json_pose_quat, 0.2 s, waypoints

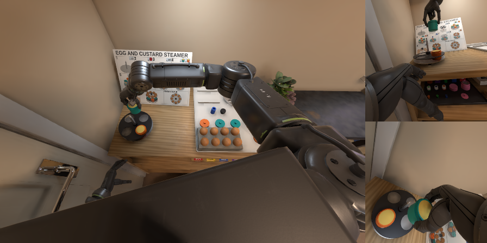R 498 110 193, 0 -1 -100, 59 81 -1, 46, tips 13 9 104, 20 67 105, 6 67 105, -8 35 48, -18 34 43. L 265 218 8, 27 -57 -78, -96 -9 -27, 81, tips 13 10 103, 18 -89 104, 3 -90 105, -11 -90 102, -24 -88 86. Base. Head -15 60. Camera 117 -16 631, 48 -13 -87, -26 -97 0
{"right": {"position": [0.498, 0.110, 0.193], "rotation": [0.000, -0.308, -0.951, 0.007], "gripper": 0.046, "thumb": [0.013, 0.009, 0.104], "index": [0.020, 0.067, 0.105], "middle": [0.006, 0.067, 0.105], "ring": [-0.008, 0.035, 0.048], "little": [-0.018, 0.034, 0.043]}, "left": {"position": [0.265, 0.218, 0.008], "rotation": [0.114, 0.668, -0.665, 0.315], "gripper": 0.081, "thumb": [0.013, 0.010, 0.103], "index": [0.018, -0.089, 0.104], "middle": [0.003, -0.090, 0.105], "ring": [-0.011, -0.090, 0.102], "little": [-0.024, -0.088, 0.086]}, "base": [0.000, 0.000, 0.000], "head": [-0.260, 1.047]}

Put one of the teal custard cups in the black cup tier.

{"right": {"position": [0.478, 0.173, 0.196], "rotation": [-0.001, -0.307, -0.952, 0.003], "gripper": 0.031, "thumb": [0.014, 0.022, 0.103], "index": [0.019, 0.061, 0.105], "middle": [0.006, 0.061, 0.104], "ring": [-0.008, 0.035, 0.047], "little": [-0.018, 0.034, 0.044]}, "left": {"position": [0.265, 0.217, 0.008], "rotation": [0.115, 0.668, -0.665, 0.315]}}
